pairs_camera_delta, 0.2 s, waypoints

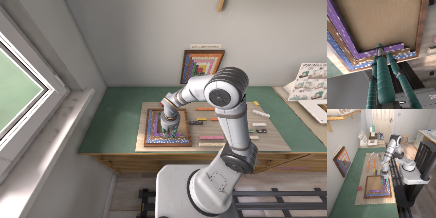R 35 162 733, 0 64 77, 86 -39 32, 40. Base. Head 0 50. Camera 1519, 0 -64 -77

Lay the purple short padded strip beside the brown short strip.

position x=+1 y=+0 z=+0 rotation rx=-0.2 ry=-0.1 rz=+0.1 grip=+7 | base forward=+0 left=+0 turn_left=+0.0 | head pan=-0.3 tilt=+0.0
